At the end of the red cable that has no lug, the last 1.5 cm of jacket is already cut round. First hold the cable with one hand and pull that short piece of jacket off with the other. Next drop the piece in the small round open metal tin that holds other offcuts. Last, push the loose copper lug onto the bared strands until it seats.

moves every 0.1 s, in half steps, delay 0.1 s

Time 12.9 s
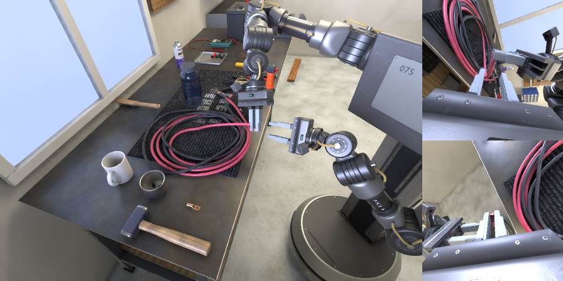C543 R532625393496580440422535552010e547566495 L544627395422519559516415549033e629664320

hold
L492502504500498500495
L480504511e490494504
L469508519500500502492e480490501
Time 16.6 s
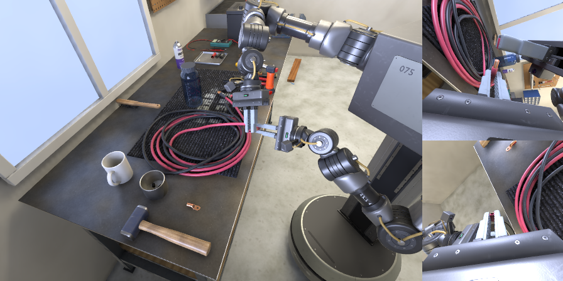C543 R526621387495579439424536553010e543563489 L534629401421519558516415550010e621660320

R437514476502520504500
R419518470502526508500e475496459
R405522467502532510500
R399522467504534512500
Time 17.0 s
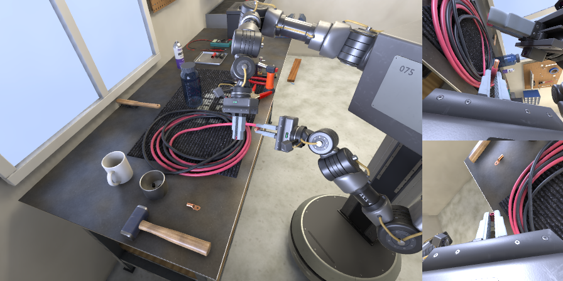C543 R514624382485580441430533563010e540563483 L534629401421519558516415550010e621660320

R395522467506534514500
R393518467508534516500
R393516467507534518500e470496415
R393516467509534518500e473498409
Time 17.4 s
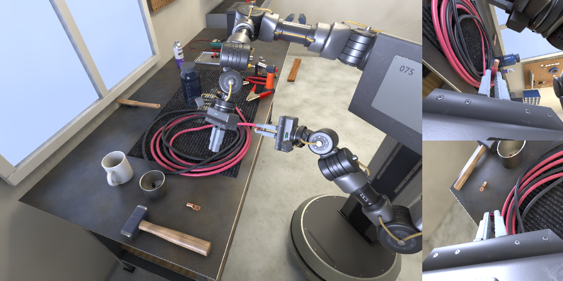C543 R493629375466580450444525579010e534564470 L534629401421519558516415550010e621660320

R391516467509534520500e477498405
R393516469509534520500
R393514469509534520500
R397514469509534518500
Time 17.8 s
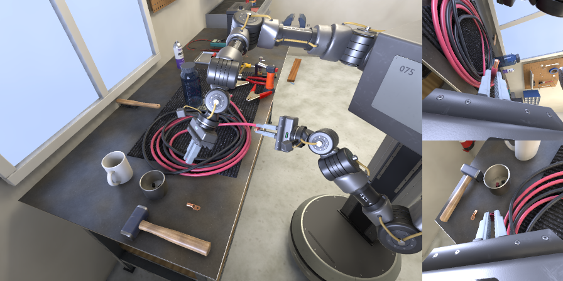C543 R471632369446577465461514591010e529564452 L534629401421519558516415550010e621660320

R403516471509532518500
R411522475509530518500
R421526478507526518500
R431528480507522518500
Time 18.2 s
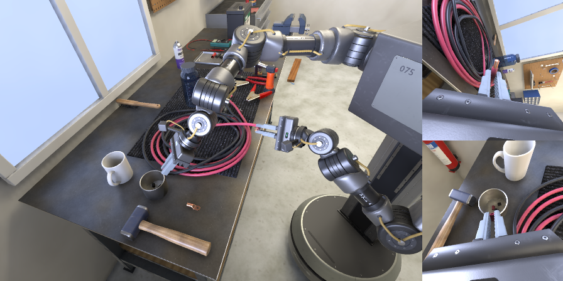C543 R453637363433572482480505598010e528569430 L534629401421519558516415550010e621660320

R446522486506518514500
R464516489506512510500
R480506495502508506500
R494502498
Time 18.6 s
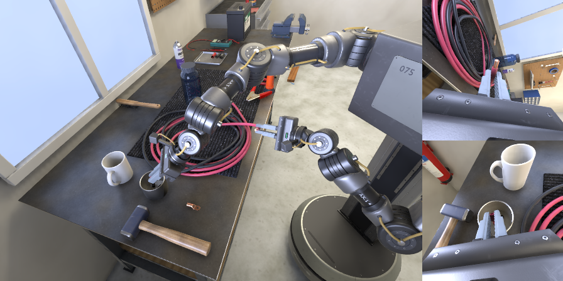C543 R443641360425566493491500600010e531577412 L534629401421519558516415550010e621660320

R500498500500500502500
hold
R500498500
R500498500500500502512
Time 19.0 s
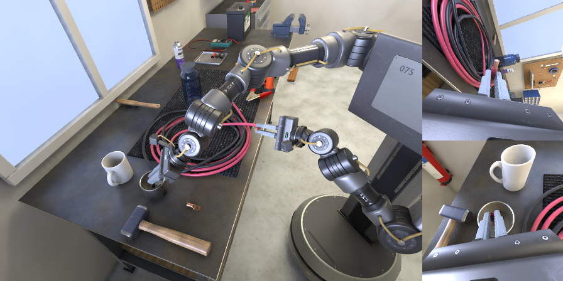C543 R442641360425566493491500600010e531577412 L534629401421519558516415550010e621660320

hold
hold
hold
hold
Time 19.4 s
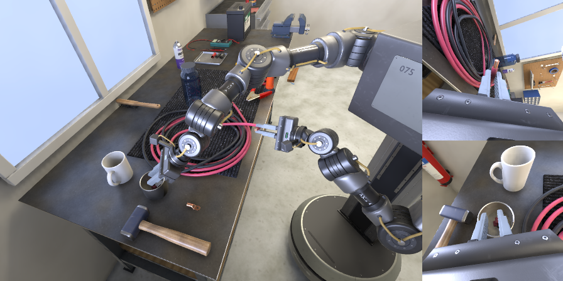C543 R442641360424565493491500600022e530577412 L534629401421519558516415550010e621660320

hold
R502490500
R508472500500500498500
R526462501504504492507
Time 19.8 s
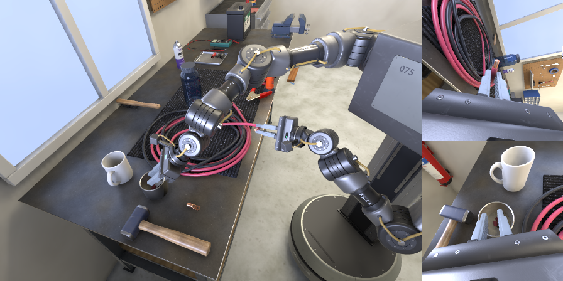C543 R443639360425565493491500600022e530576413 L534629401421519558516415550010e621660320

R556470504510510484500
R584486498515516478509
R600496491515522474500
R609502481515528474500e534480419
